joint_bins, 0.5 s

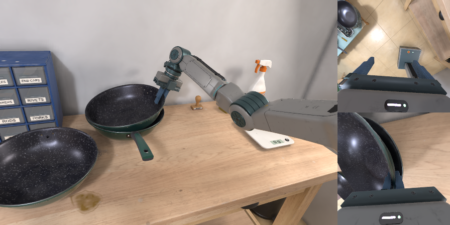R joints 54 39 45 44 -96 19, 711 -614 119, 27 27 -92, -62 -69 -38, 9. L joints -10 146 119 139 -57 19, 450 378 355, 0 0 -100, 0 -100 0, 110. Torso joints 796. Camera 343 140 555, 33 -80 -50, -90 -43 8

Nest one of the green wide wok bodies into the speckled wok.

129 127 126 127 128 127 50 127 129 127 129 128 127 255 128
